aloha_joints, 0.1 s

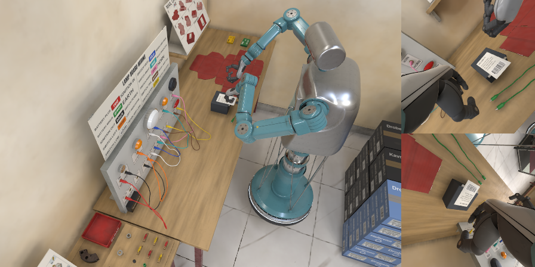R joints 114 55 -128 117 57 -23 -71, 540 -198 206, 92 7 -38, -32 69 -64, 13, tips 18 27 106, 17 67 108, 6 43 74. L joints 63 11 -66 107 35 -103 66, 436 -9 165, -17 2 -99, -97 16 17, 12, tips 18 -28 107, 17 -66 108, 6 -43 74. Torso joints 353. Base. Camera 242 1184 1329, 20 -61 -77, -95 -32 0
[1.095, 0.201, -1.158, 1.866, 0.617, -1.792, 1.146, 0.13, 0.018, -0.028, 0.107, 0.017, -0.066, 0.108, 0.006, -0.043, 0.074, 1.988, 0.955, -2.242, 2.034, 0.995, -0.402, -1.237, 0.13, 0.018, 0.027, 0.106, 0.017, 0.067, 0.108, 0.006, 0.043, 0.074, 0.353, 0.000, 0.000, 0.000]

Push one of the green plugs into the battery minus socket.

[1.097, 0.218, -1.215, 1.850, 0.614, -1.733, 1.175, 0.12, 0.018, -0.027, 0.107, 0.017, -0.067, 0.107, 0.006, -0.044, 0.074, 1.989, 0.954, -2.242, 2.034, 0.996, -0.403, -1.237, 0.14, 0.018, 0.027, 0.106, 0.017, 0.067, 0.108, 0.006, 0.043, 0.075, 0.353, 0.000, 0.000, 0.000]
